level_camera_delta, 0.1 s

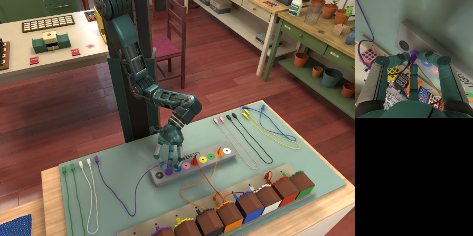R -31 795 560, -8 85 -53, 90 28 32, 23, tips 0 -20 152, 18 10 153, -17 10 153. Base. Camera 1708, 0 70 72, 100 0 0

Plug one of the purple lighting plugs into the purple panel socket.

R500500500500500500498t500503500i498499500m502499500 B500500500
